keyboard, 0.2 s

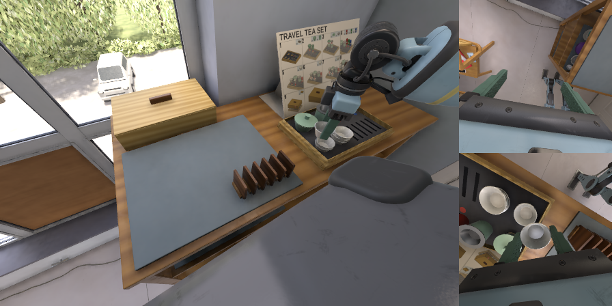R 279 327 360, 0 100 -1, -40 -1 -92, 56. L -488 149 8, 0 100 0, 87 0 50, 110. Base. Head -30 51. Camera 442, 0 78 63, 100 0 0

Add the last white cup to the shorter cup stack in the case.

R> d23 f11 w6 x10
